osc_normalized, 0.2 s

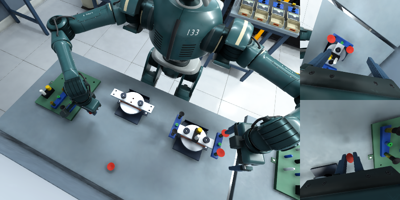R 471 -224 73, 0 -1 -100, 0 -100 1, 20. L 407 346 216, -1 1 -100, 94 33 -1, 110. Base. Camera 629 108 757, -44 -15 -89, -43 90 6

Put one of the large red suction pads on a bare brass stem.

[-0.051, -0.271, 0.089, -0.005, 0.012, -0.001, 0.67, 0.000, 0.000, 0.000, 0.000, 0.000, 0.000, -1.00, 0.000, 0.000, 0.000]
